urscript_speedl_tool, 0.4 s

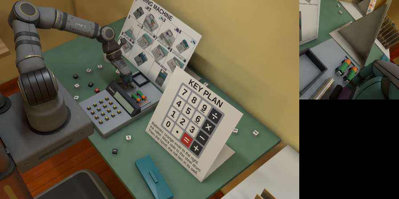R -90 1022 1007, 0 100 0, 62 0 -78, 16, tips 13 20 105, 12 59 105, 5 37 53. Base. Camera 1101, 1 75 66, 100 -1 0

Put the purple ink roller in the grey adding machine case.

speedl(in_tool([0.001, -0.001, 0.042, -0.02, 0.00, -0.02]), a=5)
rq_move(252)
set_thumb([-0.005, 0.001, -0.002])
set_index([0.000, 0.000, 0.000])
set_middle([0.000, 0.000, 0.000])
set_base([0.000, 0.000, 0.000])
